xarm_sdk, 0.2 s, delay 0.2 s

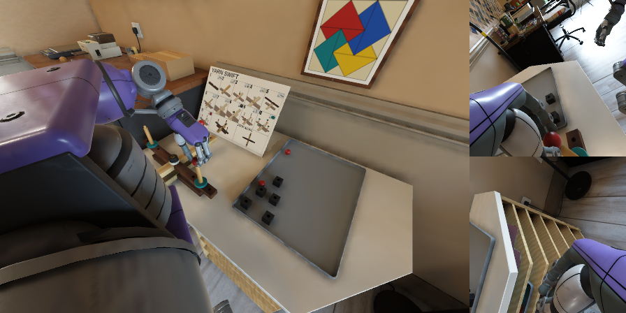R 171 -53 12, 23 96 -15, 70 -27 -66, 4, tips 15 37 125, 21 56 125, 4 56 125, -12 57 122. L 204 422 176, 0 -1 -100, -58 81 -1, 17, tips 15 -30 124, 24 -62 125, 7 -61 125, -10 -43 56. Base. Head 63 44. Camera 151 73 511, 33 64 -70, 89 -46 0
right.set_servo_cartesian([171.0, -52.6, 12.0, -102.6, -47.1, -4.4])
right.set_gripper_position(38)
right.move_thumb(15.0, 37.0, 124.6)
right.move_index(21.2, 56.3, 125.0)
right.move_middle(3.8, 56.4, 125.1)
right.move_ring(-12.4, 56.9, 121.6)
left.set_servo_cartesian([204.1, 421.6, 176.3, -179.7, -0.1, -144.5])
left.set_gripper_position(151)
left.move_thumb(15.5, -29.8, 124.2)
left.move_index(23.7, -62.2, 125.1)
left.move_middle(6.8, -61.4, 125.1)
left.move_ring(-9.9, -42.8, 55.8)
base.move(0.0, 0.0, 0.0)
head.move(62.9, 44.0)

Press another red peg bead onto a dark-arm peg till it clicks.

right.set_gripper_position(34)
right.move_thumb(15.6, 37.9, 124.1)
right.move_index(21.2, 56.2, 124.8)
right.move_middle(3.7, 56.6, 125.1)
right.move_ring(-12.4, 57.2, 121.6)
left.set_servo_cartesian([204.2, 421.8, 170.2, -179.7, -0.1, -144.5])
left.set_gripper_position(20)
left.move_thumb(16.0, -38.0, 121.5)
left.move_index(23.0, -57.7, 124.4)
left.move_middle(6.7, -58.3, 124.0)
left.move_ring(-9.9, -42.8, 55.7)
base.move(-0.1, 0.1, 0.0)
